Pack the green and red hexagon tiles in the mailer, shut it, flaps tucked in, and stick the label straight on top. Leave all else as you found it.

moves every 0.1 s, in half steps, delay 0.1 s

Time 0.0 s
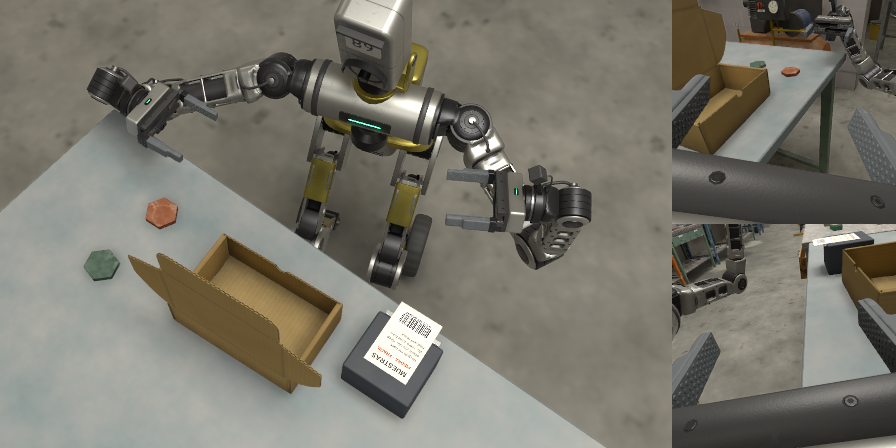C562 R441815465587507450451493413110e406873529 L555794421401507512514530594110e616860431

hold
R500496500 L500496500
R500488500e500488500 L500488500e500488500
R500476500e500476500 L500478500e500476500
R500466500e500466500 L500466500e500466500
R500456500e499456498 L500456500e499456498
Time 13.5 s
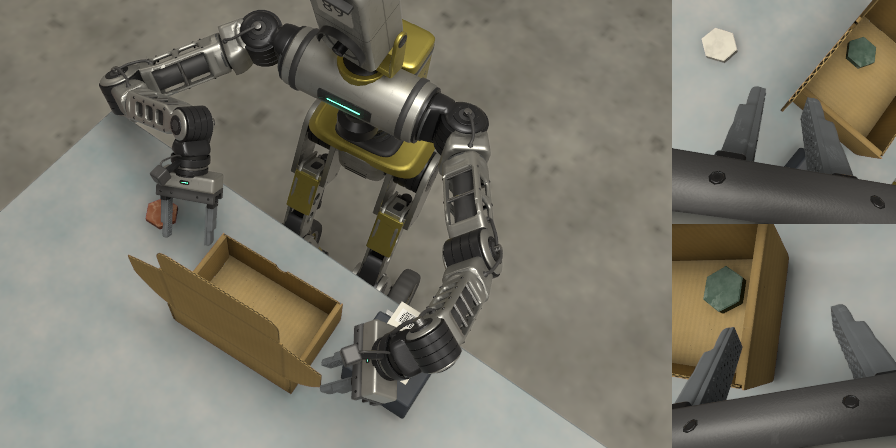C562 R435825418494575434403513523072e399820503 L501792338436577503505501600030e563791390

R445538588504484507500
R447538588505484511500
R450536585506484513500
R459528569506486513500
R469518548505490508500
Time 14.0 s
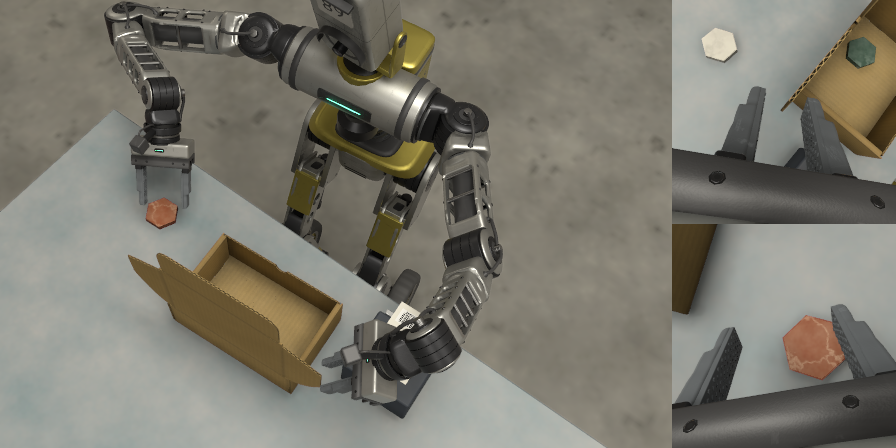C562 R421834440496577436400502508072e399812540 L501792339436577503505501600030e563791390

R485510524503496505500
hold
hold
hold
R498512494502500499514
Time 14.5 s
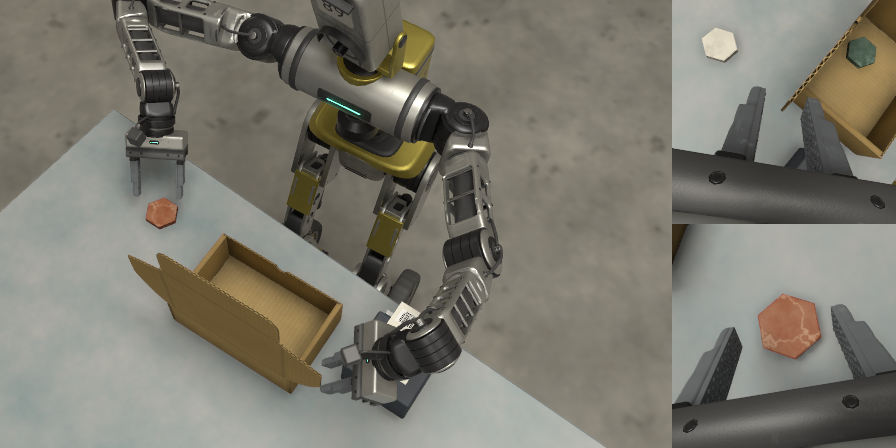C562 R420835443496577437400500506072e401809545 L501792338436577503505501600030e563791390

R500526488
R498542482
R499550479
R500544486
R498530494
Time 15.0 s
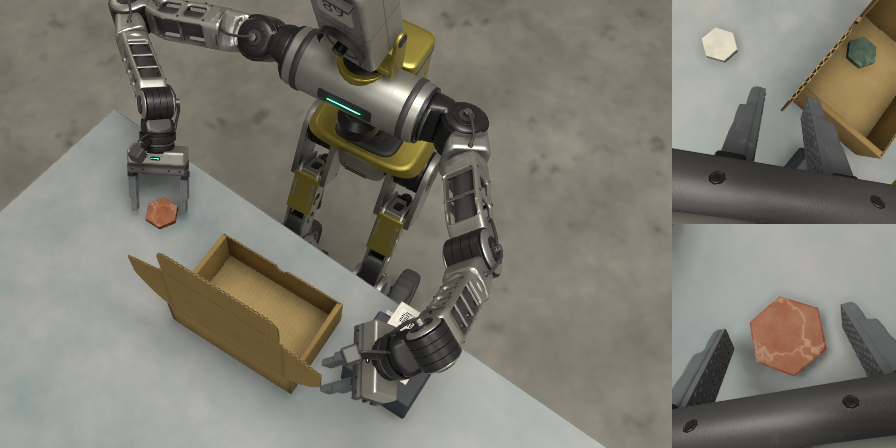C562 R419846439496578437400500506086e400814541 L501792338436577503505501600030e563791390

R499516498
R500506500
hold
hold
R500498500500500500464
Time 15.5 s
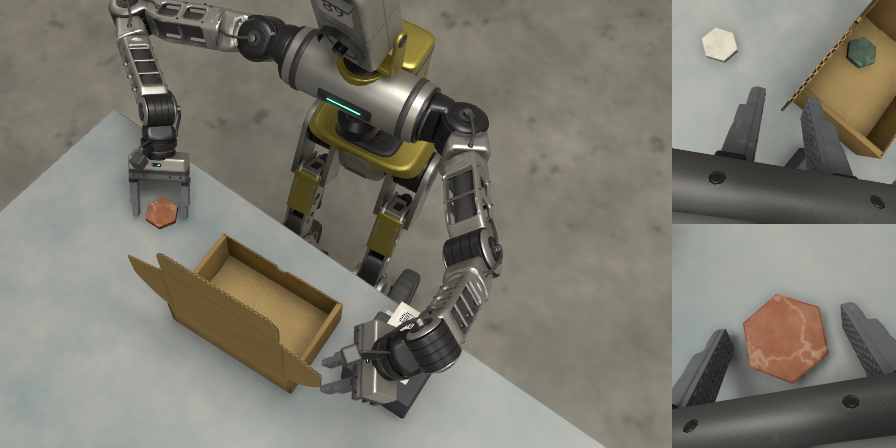C562 R419848439496578437400500506086e400814542 L501792338436577503505501600030e563791390

hold
R500500500
hold
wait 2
R500478500500500500508
R504456495
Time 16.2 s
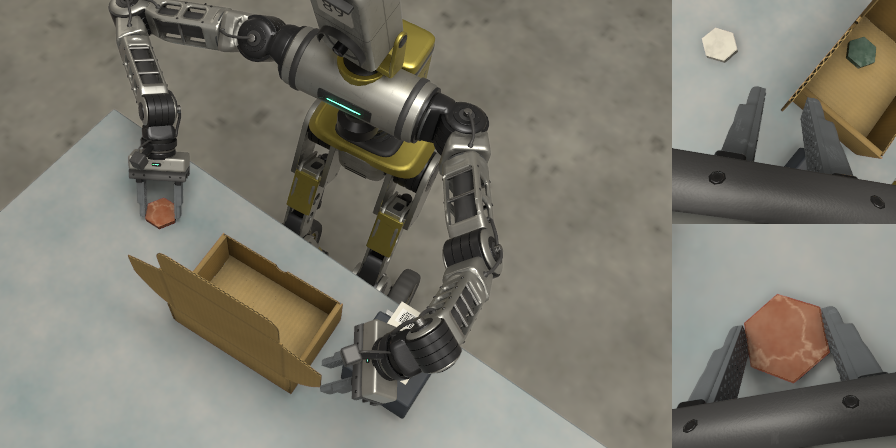C562 R419846439496578437400500506058e400814541 L501792338436577503505501600030e563791390

R520436475499496498500
R535428454498490497500
R547430436497486495500
R553438428497484495500
R558448424496482498500
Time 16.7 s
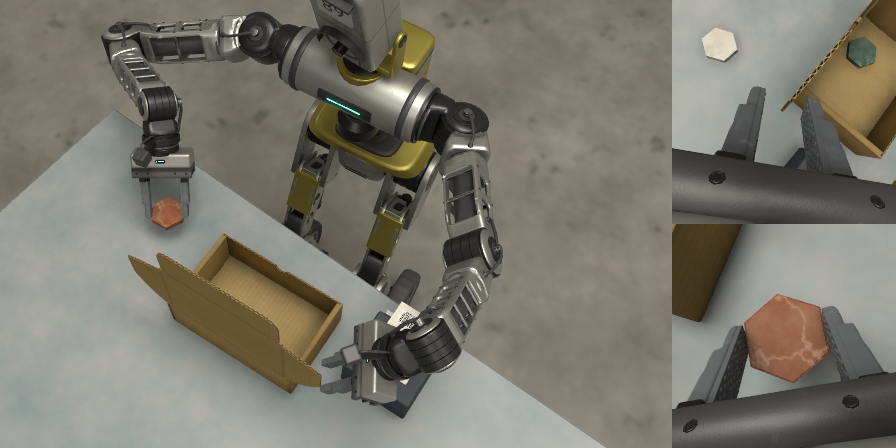C562 R429828426505577436400504497059e397820518 L501792338436577503505501600030e563791390

R559456422497480499500
R561466418498476501500
R562478415499476503500
R564490414499476506500
R565500416499478506500
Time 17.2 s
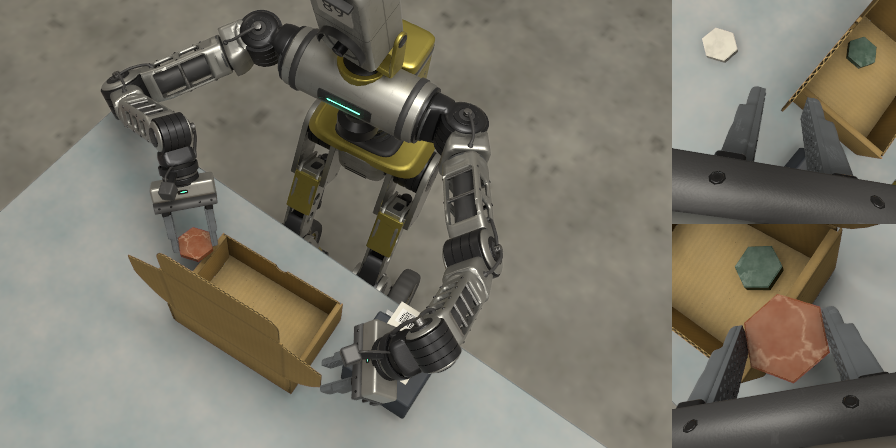C562 R446821403517577438403502475059e404819487 L501792338436577503505501600030e563791390

R568510416500480504500
R568518421501482502500
R570524424501484502500
R568530425500486500500
R566540429500488500500
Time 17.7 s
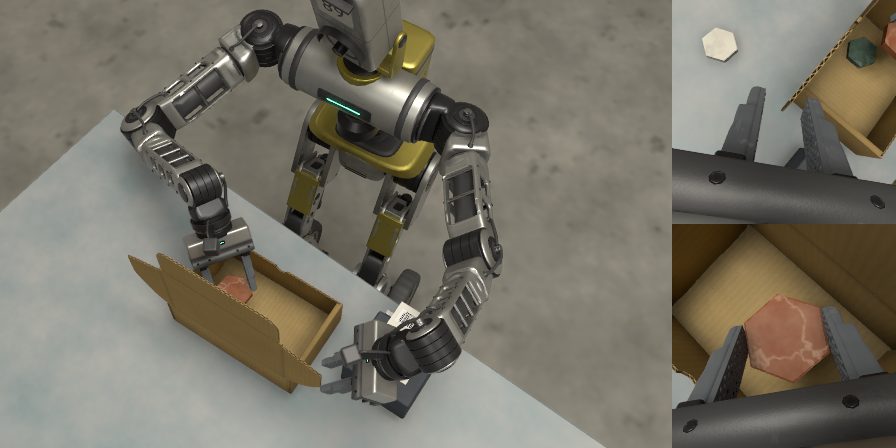C562 R465826382525579444409500459059e418817467 L501792339436577503505501600030e563791390

R558554439500490500500
R537572462500494500500
R515586483
R501574497
R498548501
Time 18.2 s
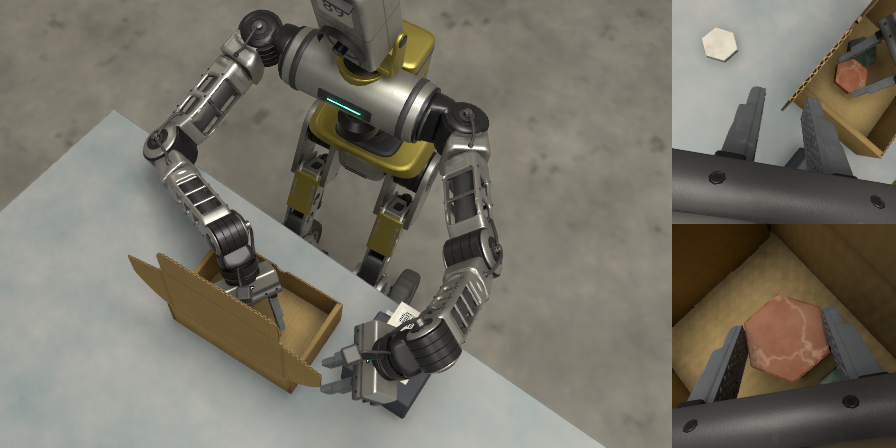C562 R474844373528579445411500454059e426825462 L501792338436577503505501600030e563791390

R498524501500498500500
hold
hold
hold
R500500500500502500513
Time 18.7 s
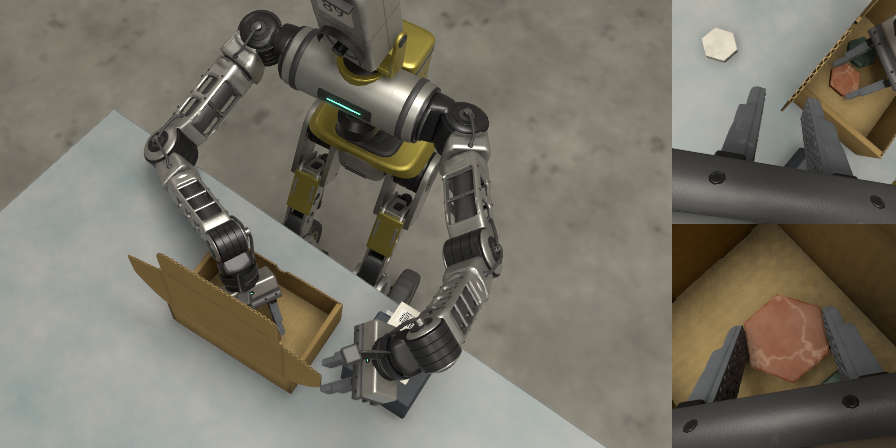C562 R474847373529579445411500454059e426826463 L501792339436577503505501600030e563791390

hold
hold
R500500500
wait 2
R500478500
R498452501
R494426506502500499500
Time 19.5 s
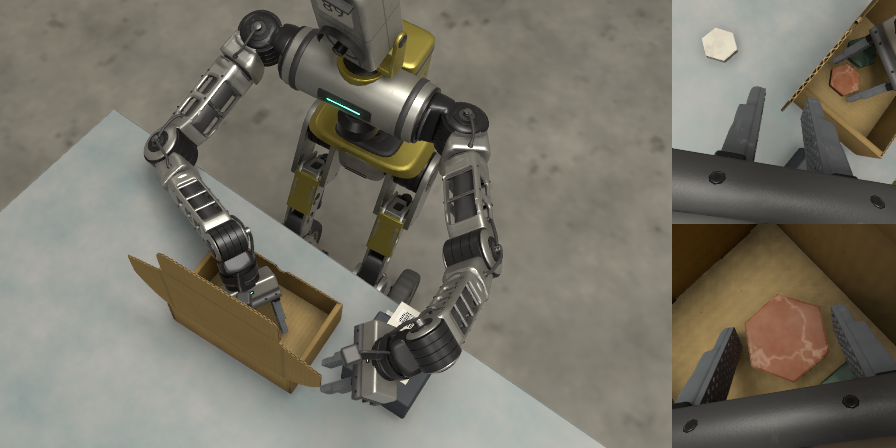C562 R474844373528579445411500454072e425824462 L501792338436577503505501600030e563791390

R485412514
R465418534503502498500
R445432552505504497500
R435440558504504495500
R433442559502504496500
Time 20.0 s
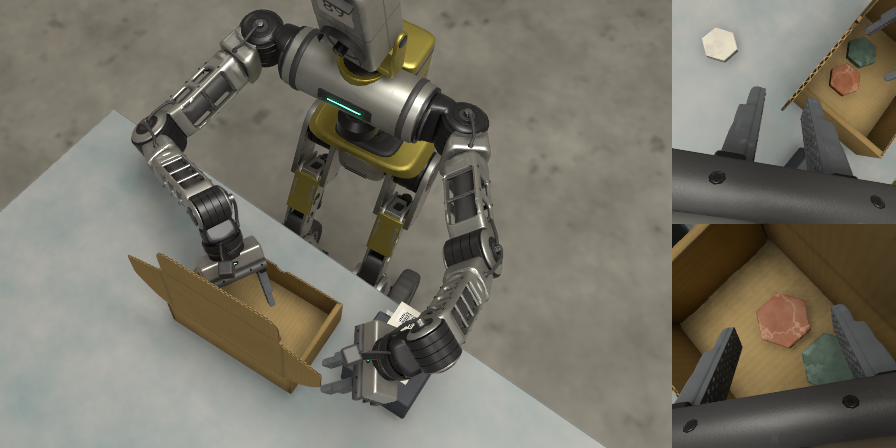C562 R465823381529579447410503456072e417814467 L501792339436577503505501600030e563791390

R431440556502504499500
R429438553498504501500
R429436548495506503500
R428434544492506503500
R427434542491504504500
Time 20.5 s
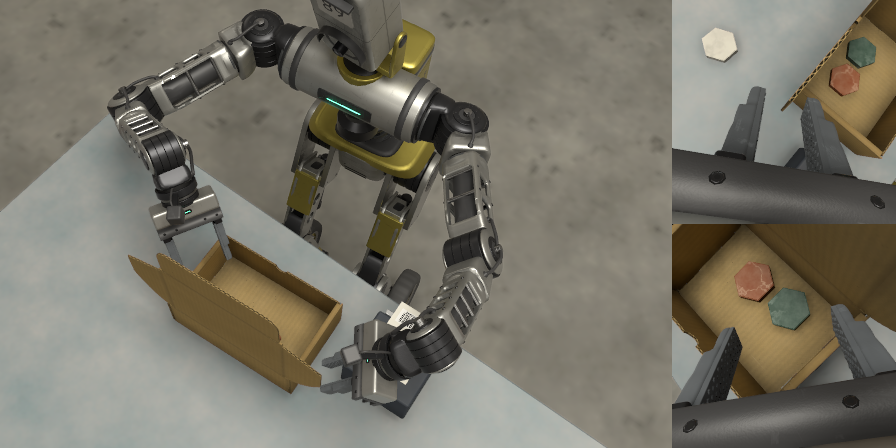C562 R446806396526578443408502460072e407807479 L501792339436577503505501600030e563791390

R425434539490504506500
R420436527490502506500
R418444512492500503500
R426472476500492500500
R438500447506486498500
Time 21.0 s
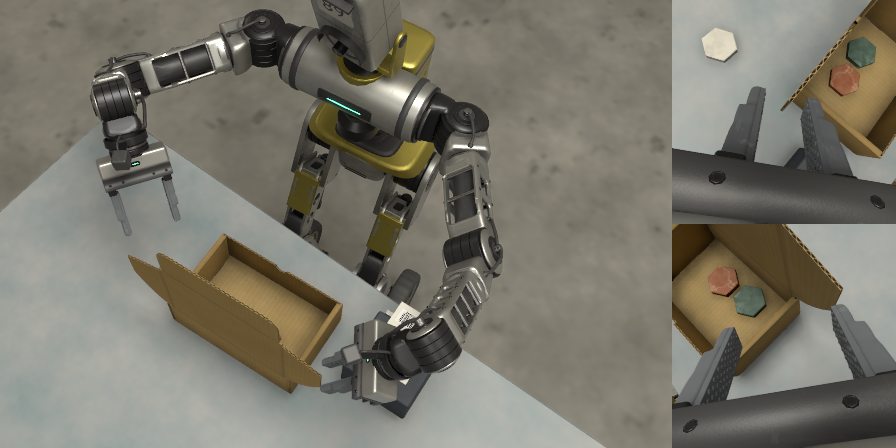C562 R424789403523574437408495462072e404800485 L501792339436577503505501600030e563791390

R459516440508486497500
R477518453506490498500
R491512475503494498500
hold
hold
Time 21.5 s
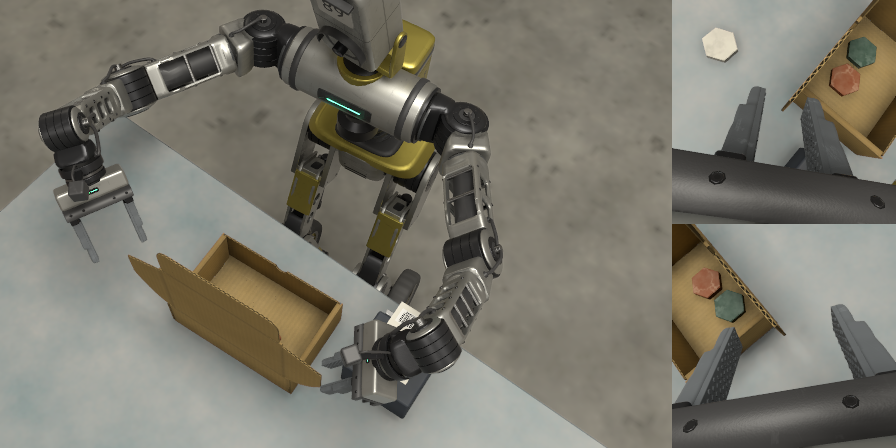C562 R416792392531577444412500452072e409796477 L501792338436577503505501600030e563791390

hold
hold
hold
R508508495499494503460 L492508505500506500500
R518518491499486503460 L483518511500514500500
R526528485500480500464 L474528515500520500500
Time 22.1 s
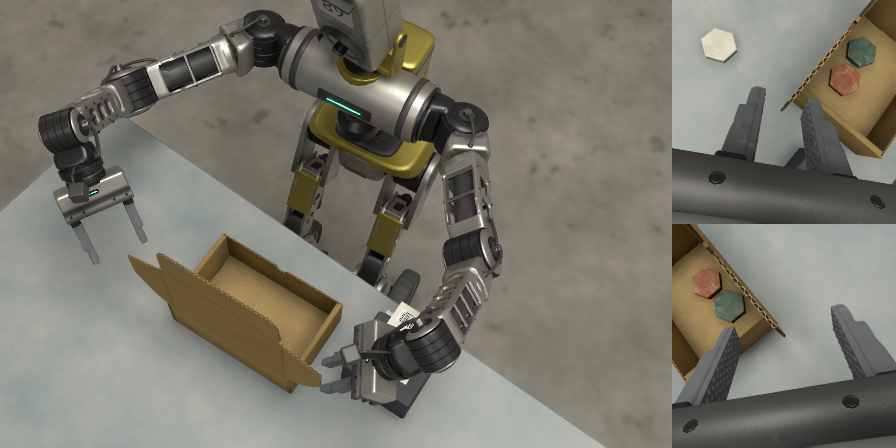C562 R417793391532577444414499449051e409797476 L500793339436576505509501600030e562792390

R530530483500478500500 L470530517500522500500
R526526485500482500500 L475528516500518500500
R521520489500488500500 L481520515500514500500
R510510494500494500500 L491510508
R503504498
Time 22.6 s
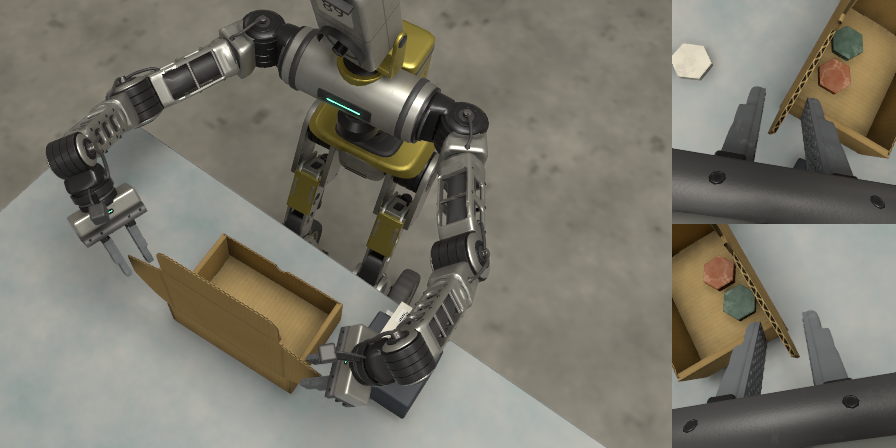C562 R424800387540577450423499437030e412800473 L494800343437576515525501597030e558794390

hold
L500500500
R501498502500500500497 L501500502500498500497
R510498512500506500497 L506500513500494500497
R520498523499514498497 L512500526500486500500
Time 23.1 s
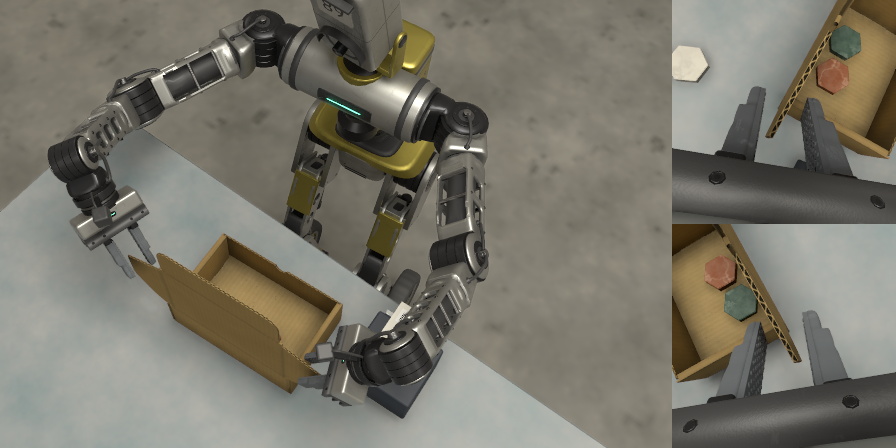C562 R424800388540577450422499437027e411801474 L494800344437577515524501597027e560796389

R521498522499524498500 L511500531500474500497
R520500516500532500497e484520520 L505500526501466502500e543548496
R518502510500538500500e490516514 L502502518501464502497
R514500507500538500497 L500502514500464500500
R513500506500538500500 L498500515500462500497
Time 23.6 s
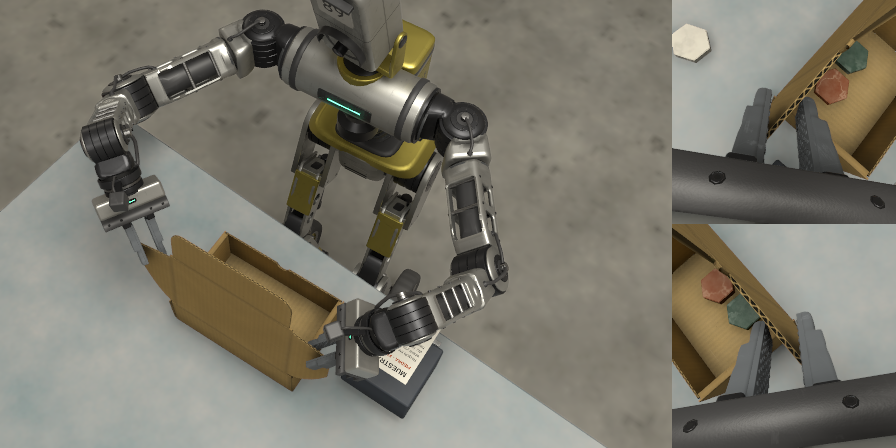C562 R430800392525576440408499461019e407805479 L496800350435576496496501600021e571807389

R514498503499538498497 L496500517501462502500
R517500501499538498500 L495500518501464502497
R517500501500538500497 L494500516500464500500
R518500503498538501500 L494502516498462501497
R518502503497538499497 L495502518499462503500
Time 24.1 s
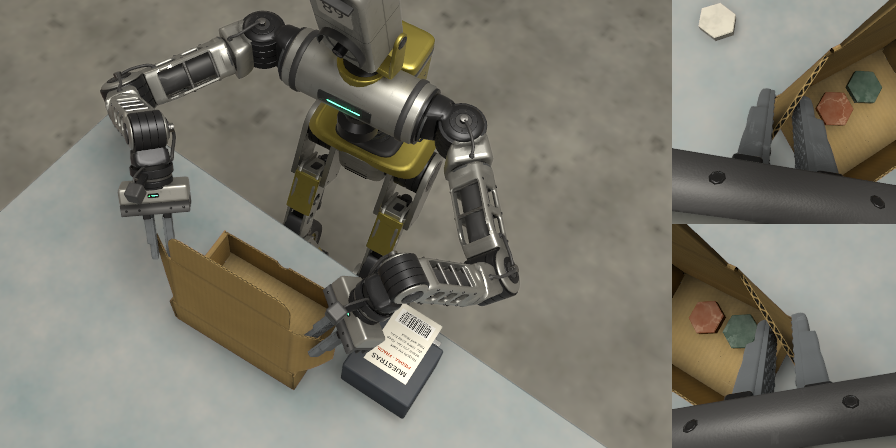C562 R433800394502576435400499496014e407803479 L495800354440576474461502592014e575809389

R521504503496536500500 L495504518498464504497
R521504503495536503497 L494506520496464505500
R522508505493536504500 L495508522494464506497
R522510508491536504497 L498510523493464507500
R523512509488536503500e510486486 L500512522492464510497
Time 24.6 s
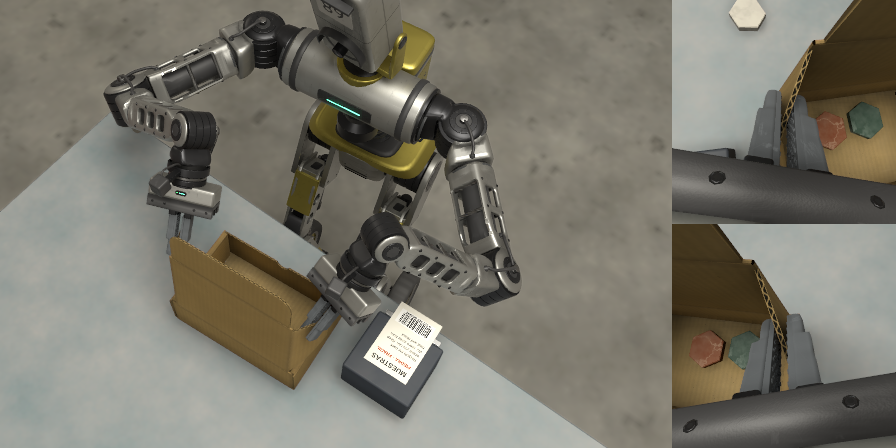C562 R439801395478572434405498530003e410801474 L494801360450571451432502573007e575810389

R522514512485536503500e508474490 L501516523492464510500e490514499
R522522516487534501500e509474492 L507524526493466512500e489518502
R525530520487530499500e511478491 L508530531496470512500e503510501
R525540524490520499500e504480500 L512542533499480510500e521504503
R524548527493510497500e495478510 L516550532502490506506
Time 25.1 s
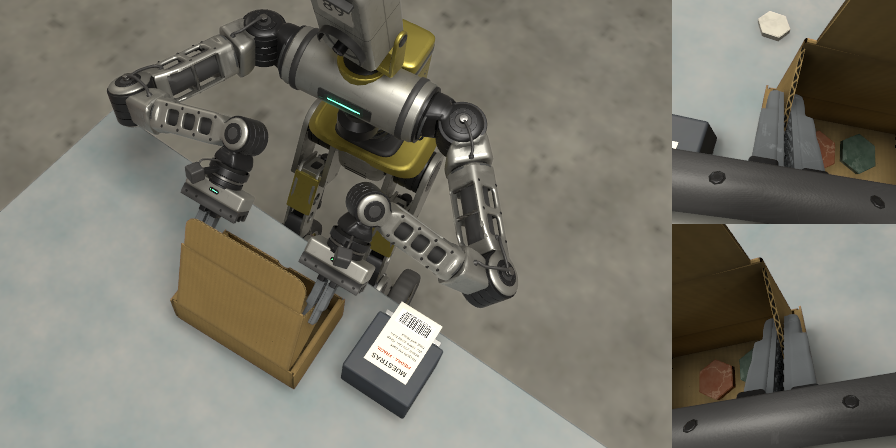C562 R445805399455559433418502557003e412795473 L495805368459558430413498549003e576813390

R520554528497500499500e489478519 L517558527504500502500
R513558525501494502500e487496518 L517562522502508499500
R509556518505492504500e488514510 L514560515500508496500
R503550512505492504500e493518507 L510552508500508496500
R502534506 L504536502
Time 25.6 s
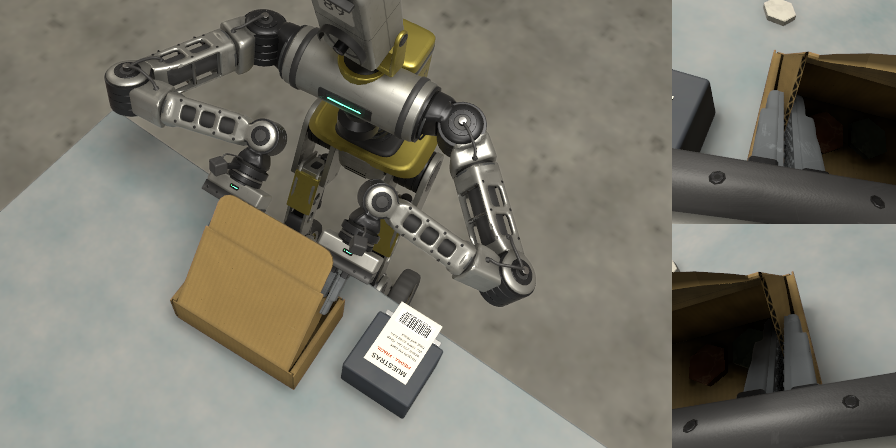C562 R450816407454553428417503555003e410794476 L500816375455552428414497551003e586819393

L501520497
hold
R498508497506500498500
L497510495504500495500
hold
hold
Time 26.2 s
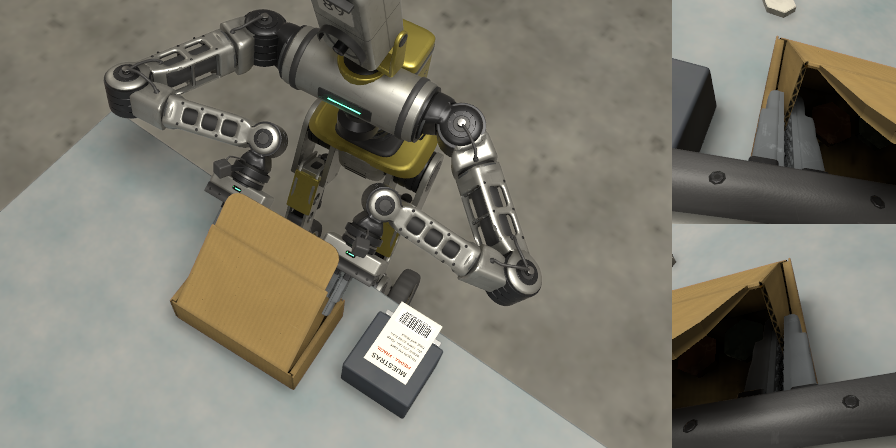C562 R450818407454552428416502555003e410794476 L500818376455552428415498552003e587820393

R498506497505500497517
hold
hold
hold
hold
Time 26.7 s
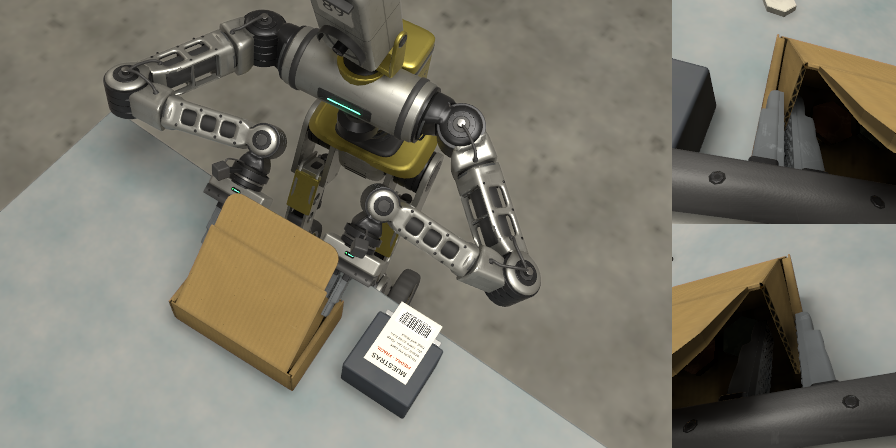C562 R450819407455554429416502555020e410795476 L500819376455552428415499552003e587820393

hold
hold
hold
R499502498
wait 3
R510490515e504476502
R522476534e506450506
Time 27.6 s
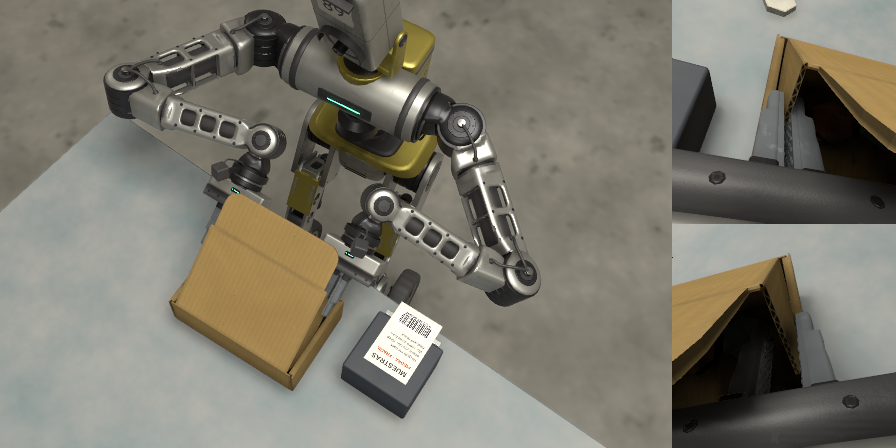C562 R451819408455554429416502555020e410793476 L500819376455552428415499552003e587820393

R531462552500498500500e509428513
R528454558503494498500e506420532
R499454543505484490500e476454570
R468456521508476483500e447504598
R448460505510470479500e443540603
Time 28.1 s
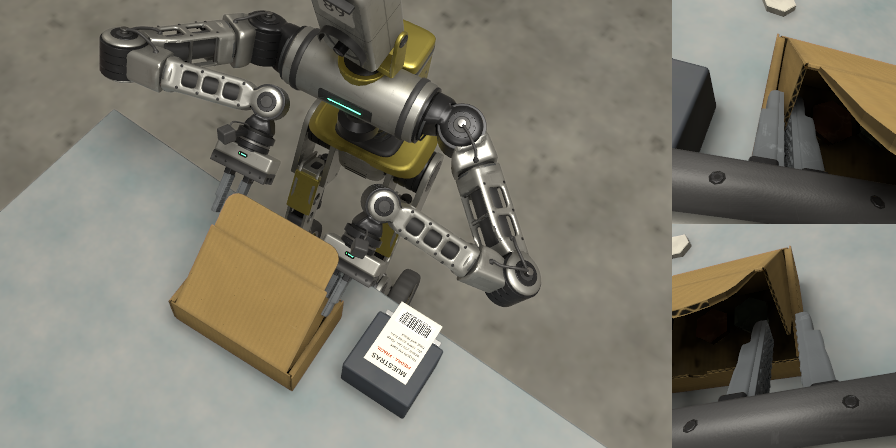C562 R452807420467559427411506545020e405780490 L500819376455553428415499553003e587820393

R442466492510470479500
R434482464507478481500
R433500436506486484500
R440520417507492488500
R452532410507496493500
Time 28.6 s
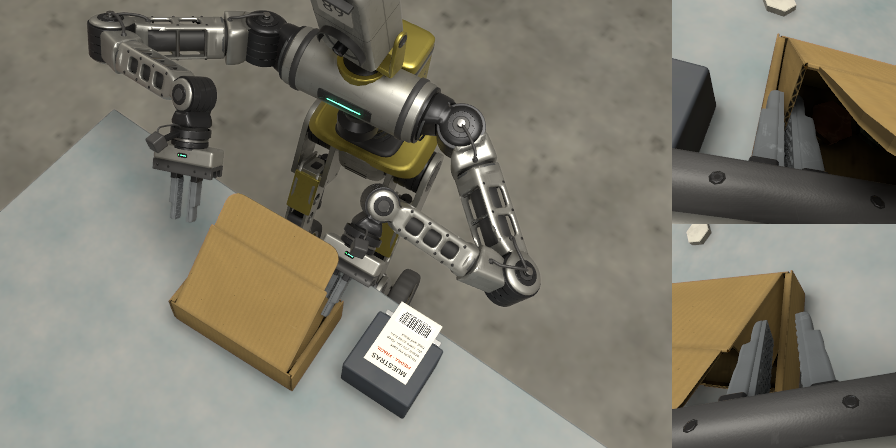C562 R436804408491568428406519529020e399791501 L500819376455553428415499552003e586820393

R468542406509496492500
R486550404511494491500
R509556406512488490500e530512421
R529558408513484487500
R544560413515480486500
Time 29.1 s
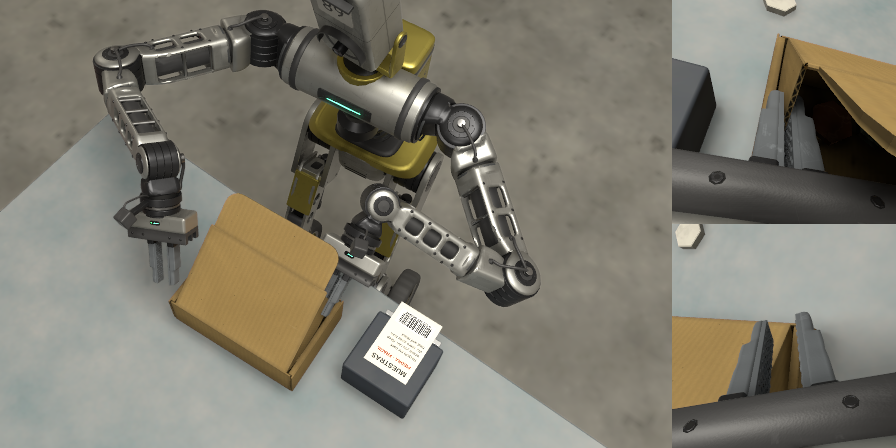C562 R434817383505576435406526523020e406795482 L500819376455553428415499552003e586820393

R552562419516478485500
R555558427515478486500
R554554437513480487500
R548544464507488493500
R539532494503496498500
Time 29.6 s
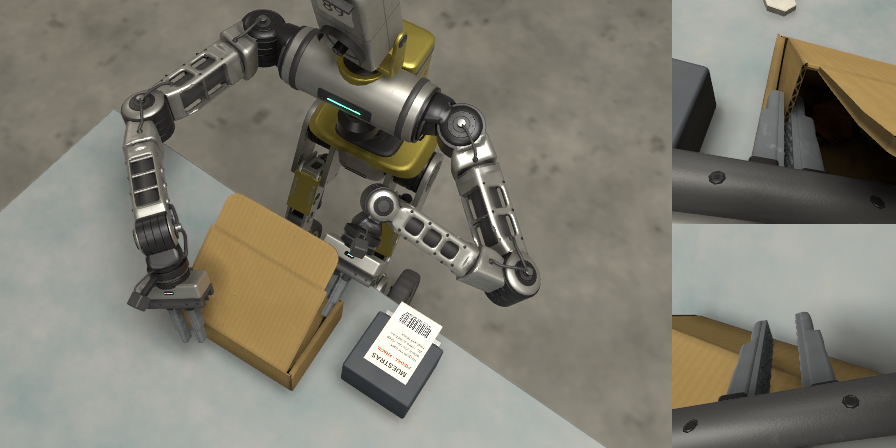C562 R447831365525581448407535510020e420801463 L500819376455553428415499553003e586820393

R522516505
hold
hold
L501506497503500498517
hold
hold
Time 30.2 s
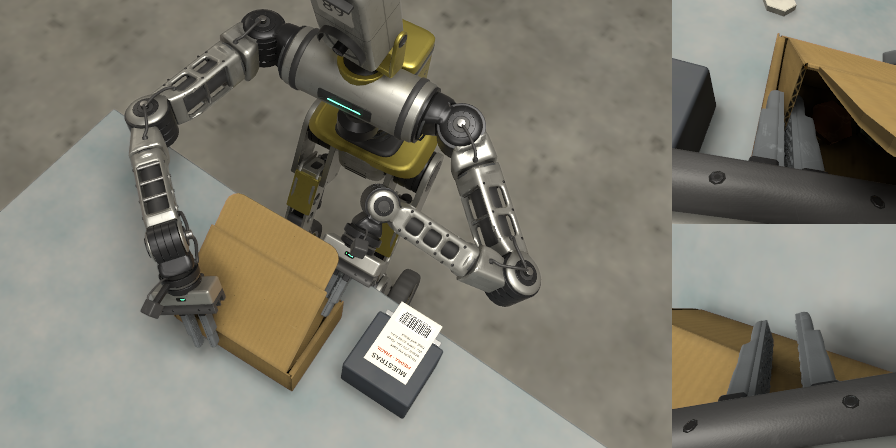C562 R450833366525582448407535510020e420802463 L500819376455553428415499553019e587820393

R500502500
hold
hold
hold
L508490512500500500540
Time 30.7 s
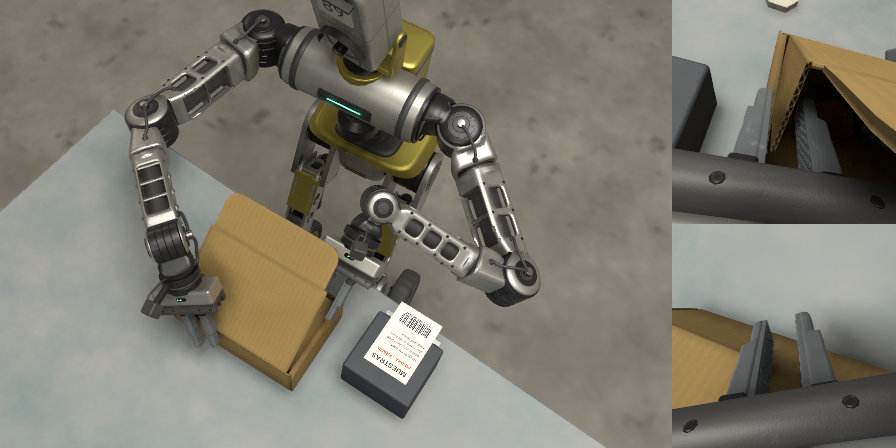C562 R450833366525582448407535510020e420802463 L500820375455554429415499552020e587820393

L517480527500500500540
L528470544500500500540
L532462558502500499514e507450493
L516452566511504495500e488414489
L492446569521506491500
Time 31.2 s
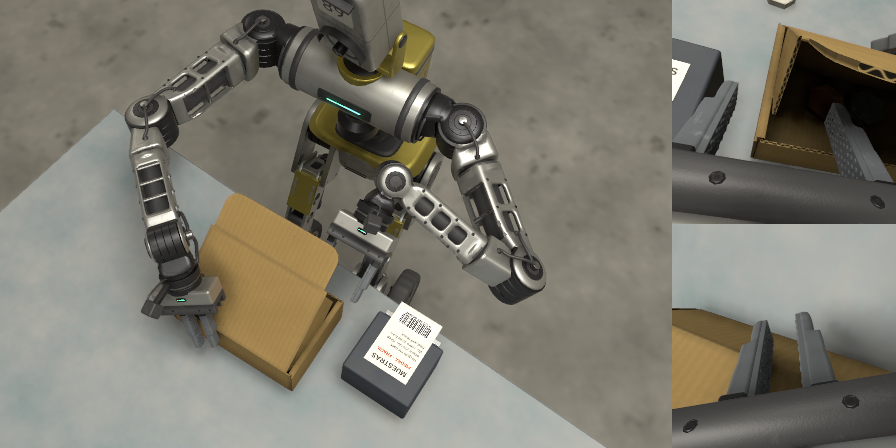C562 R450833366525582449407535510020e420802463 L506810388455557431416498553070e586809391

L475444568526508488500e450392492
L466442569527508487500e460372504
L466442569521506489500e456380516
L459446566512504490500e450390525
L446450546500498493500e447394536
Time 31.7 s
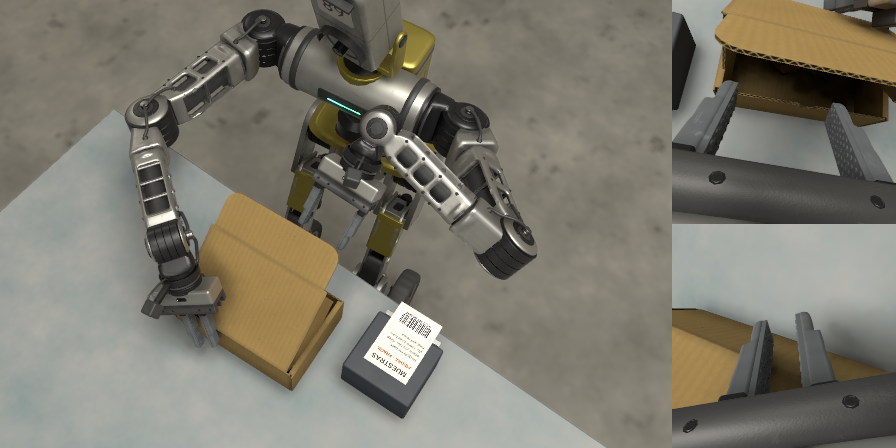C562 R450833366525582449407535510020e420802463 L497795407458573446418496558070e572779393

L437456524492494495500e452404543
L443468503492494498500e465430539
L460480493496494500500e481456526
L480492491e493480512
hold
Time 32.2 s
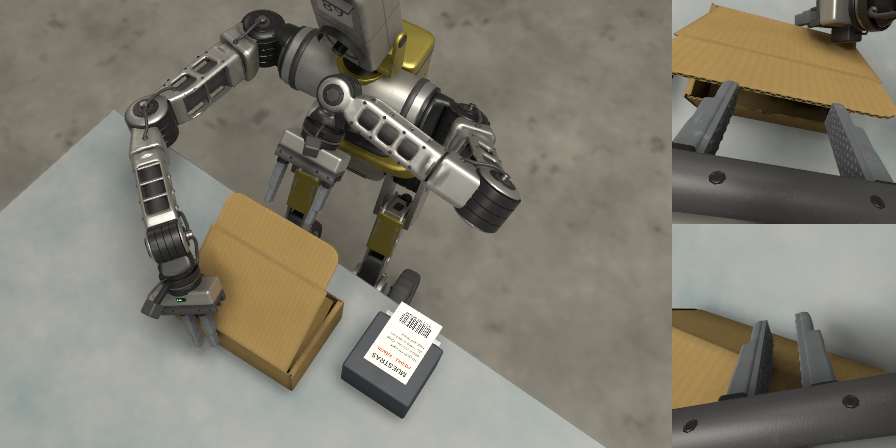C562 R450833366525582448407535510020e420802463 L485787409463572441415500553070e564762402

hold
L500500500
L499500498498500501500
R501502502498500501500 L495510492498502501500
R502502503 L491520487498502501500
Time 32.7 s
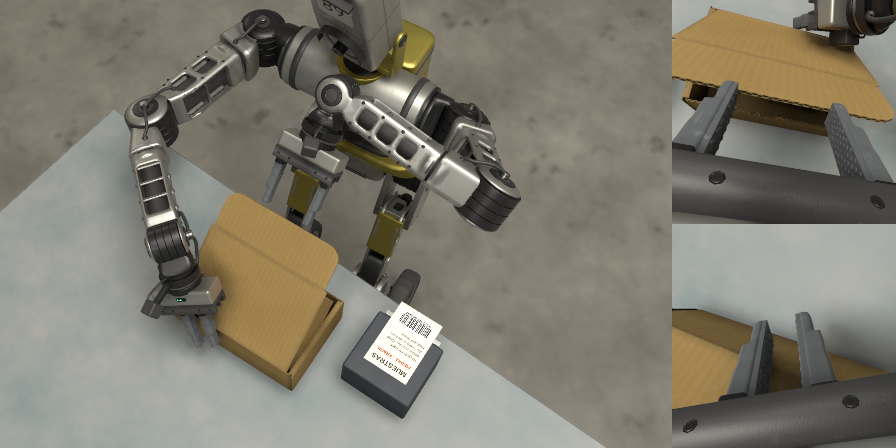C562 R450833366525582448407535510020e420802464 L484788408462571440416500554070e564762401

R502502503498500501500 L497530492497502502500
R502504503 L501540502493500504500
R501504502498500501500 L504556507490498506500
R503504501498500501500 L504568507488498508500
R506504501498498501500 L502578499488498508500
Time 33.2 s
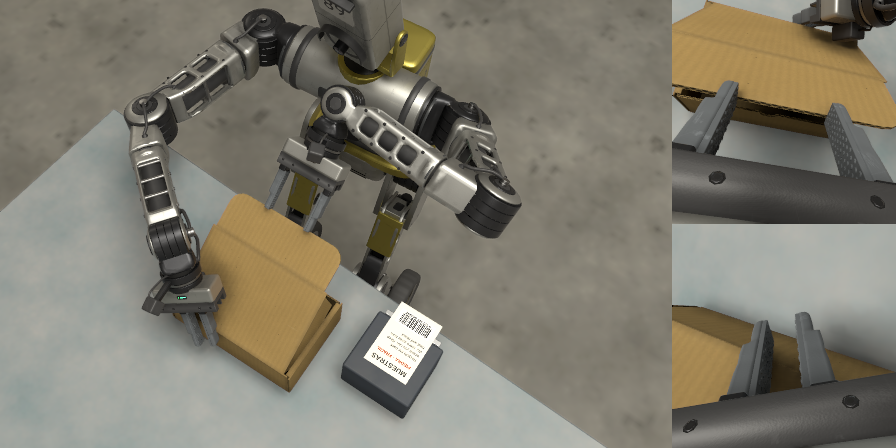C562 R449833366524581446406534510019e419802464 L486798410458564436416500555070e564766399

R507504503497498502500 L495580489488498508500
R507504503496498500500 L489576479492498505500
R504506502494498502500 L484568475493498504500
L479562468e485530488
R503508501495500503500 L476554463
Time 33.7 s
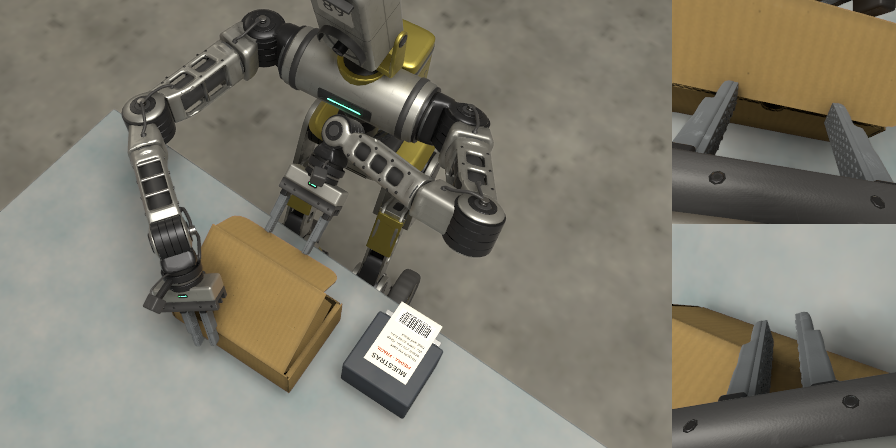C562 R450832366523580445406533508020e418802465 L483818406455557431416500555070e560774395

L477542460
R503508501497500502500 L481530467
L490516480
L495504492
hold
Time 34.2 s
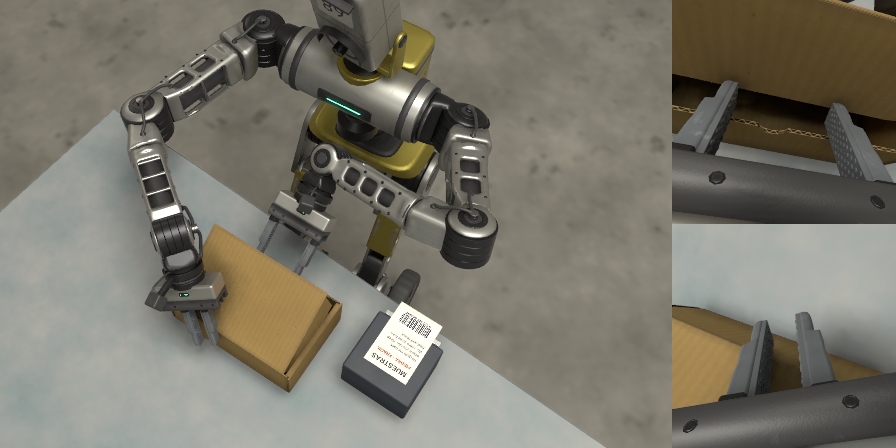C562 R450832366522579443405532508020e418802466 L479824400455557431416500554070e559779393

hold
R502506499490500506500
R501504497478500514500
R498502497471500518500
R498502497470500519500 L500500500
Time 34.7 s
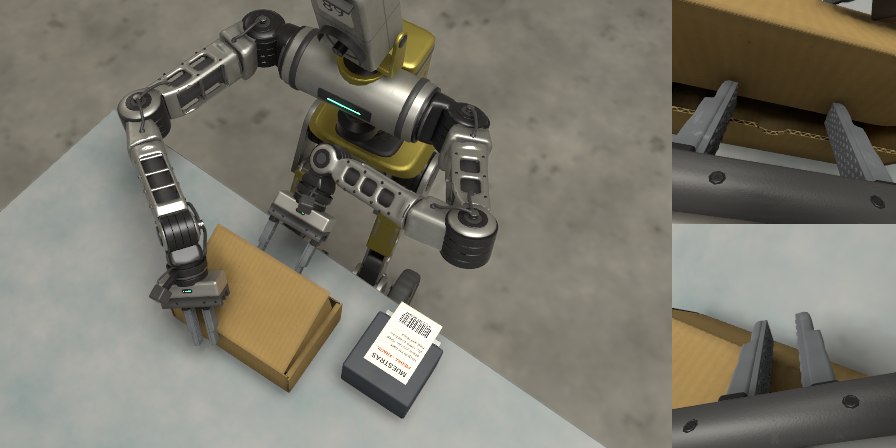C562 R449831366515573433403524504020e415803469 L479824400455557431416500554070e559779393

R499504498467500519500 L507498507
R499504498467500519500 L513496513
R499504498468500521500 L528492506
R499504498468498521500 L541486493497500499500
R499504498469498518500 L543474475493510493500
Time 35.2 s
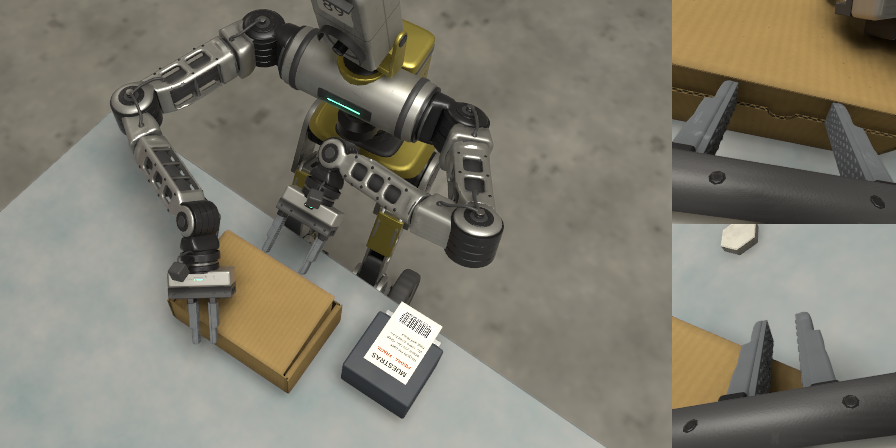C562 R449829365504553415400507499020e411806474 L485822401455557431416500555070e564778393

R499504498472500516500e493528514 L539462461489520483500e592486510
R499506498481500512500 L528458451487524480500e588488515
R500506500490498506500 L519460452487526480500
R500490500 L521464455486528478500
R499472506500496500500 L529468460484528479500
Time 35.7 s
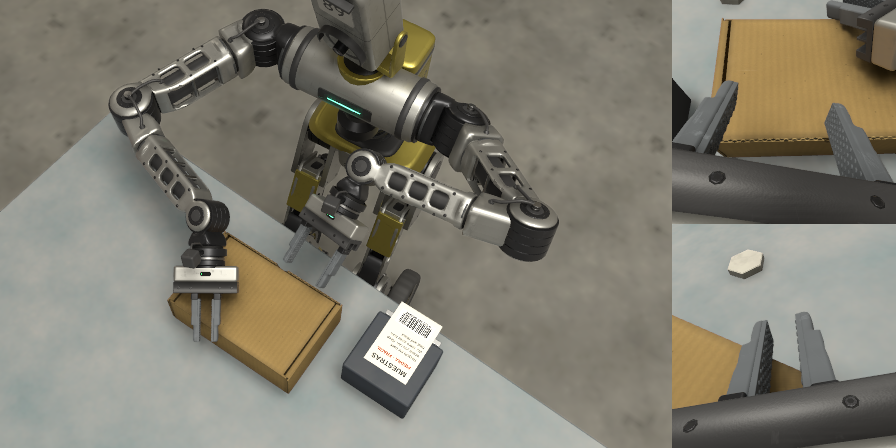C562 R449827365501541409400498498020e409809476 L493812390450557435433521571070e587777397

R501464521504484502500 L539472465484528482500
R504476536509472506500 L548476471484530482500
R501488542513466506500 L556482476485530484500
R501492542513464506500 L561488480485530484500
R500490540514464507500 L565490482485530484500
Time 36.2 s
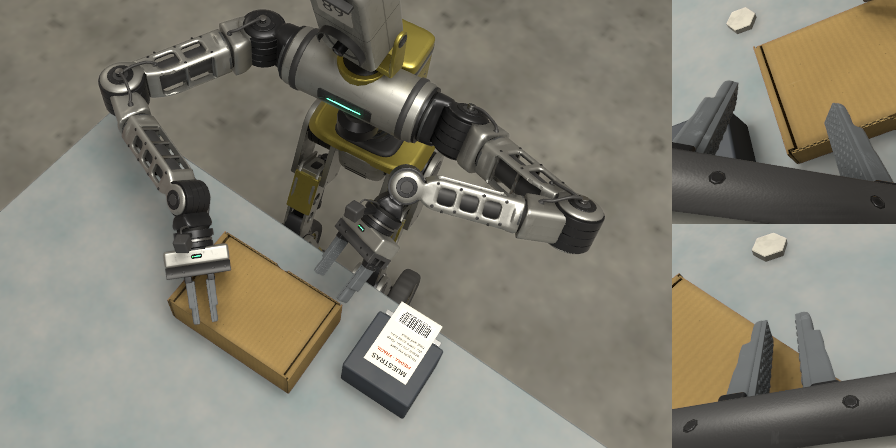C562 R450822374520549415404495474020e404800484 L507806382442557442459541581070e610786405

R499486539516464506500 L569492485485530484500
R499482539516464506500 L570498486483530485500
R502482539513464506500 L569504489483530485500
R500484540513464506500 L568512492482530483500
R500486540516464506500 L565518494480528484500
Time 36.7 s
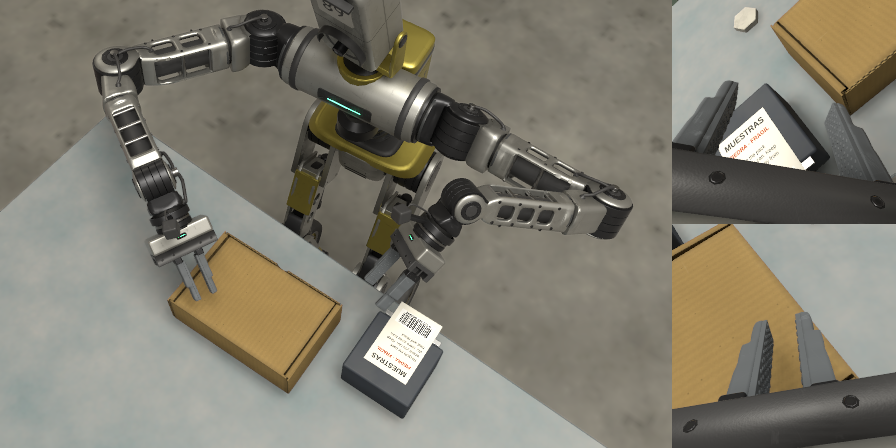C562 R449817385542561433418495443020e402797489 L526806379435558450489558581070e627800421

R500488540515466505500 L560528497479528485500
R501490535512470504500 L558536501476528485500e530554562
R500496522507482503500 L553546504474526486500
L548552508474524486500
L546560509474524486500
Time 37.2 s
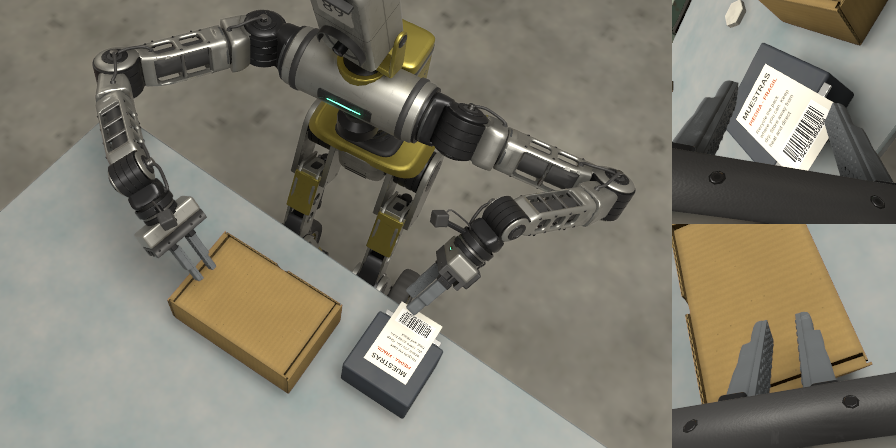C562 R449815393553568449432498427020e403797488 L541817379431556454516574565070e636815439

L543560511474522488500
L537554510477520491500e506542565
L528542506482516490500e501534547
L515522502490508495500
hold
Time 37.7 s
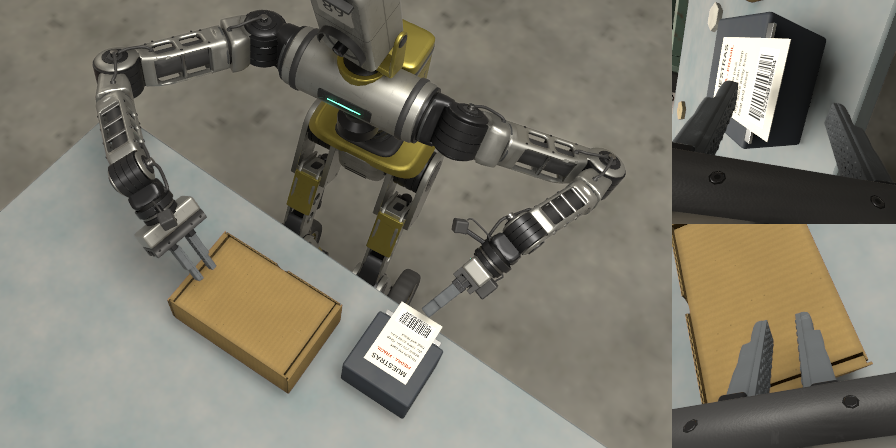C562 R449815392553568449432498427020e403797488 L550829381428553455532583547070e638824454

L500502500
hold
L500500500
hold
hold
R501498502
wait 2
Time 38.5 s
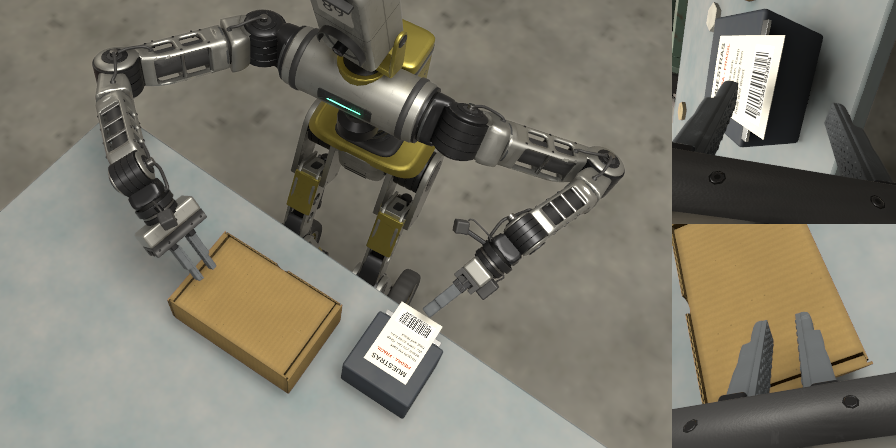C562 R449815393552568449432498427020e403797488 L550829382428553455532582547070e638824454

hold
R500500500500500500514 L491500487501500497460
L481500474
L478498469
L481490470
R500500500 L488480481
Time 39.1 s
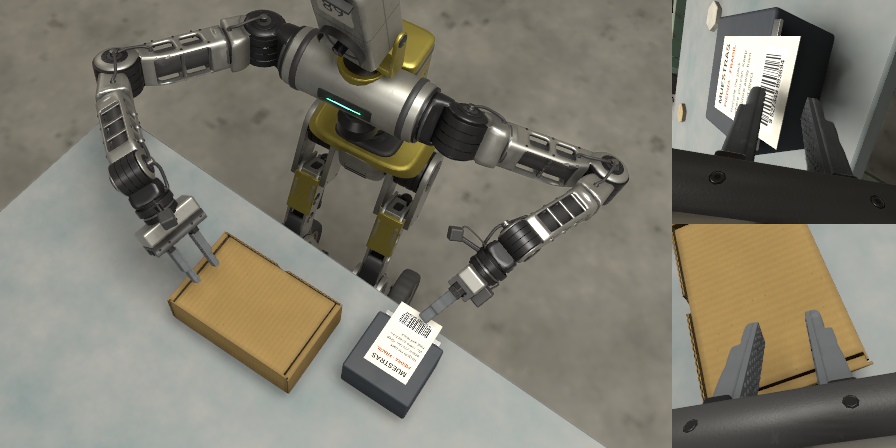C562 R449815393552568449432498427034e403797488 L546828376429554456533582547030e637819445

L495474492
L499482498
hold
hold
hold
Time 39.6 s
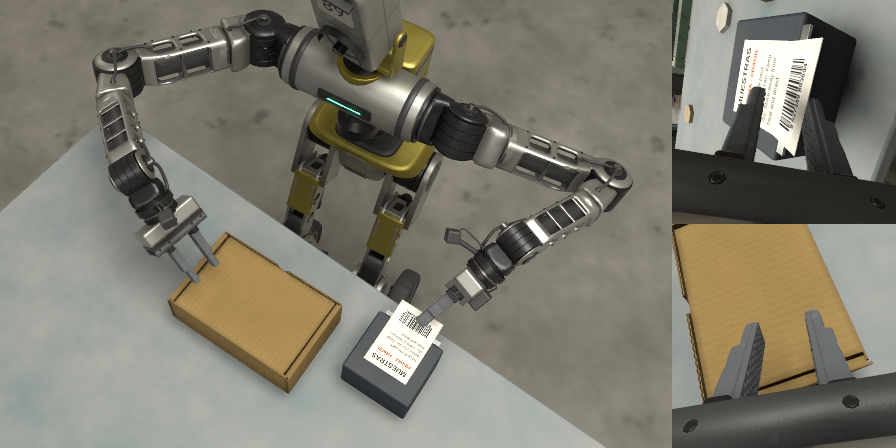C562 R449815393552568449432498427034e403797488 L545824374429554456533582547030e637817443

L500500500500500500470
hold
hold
hold
hold
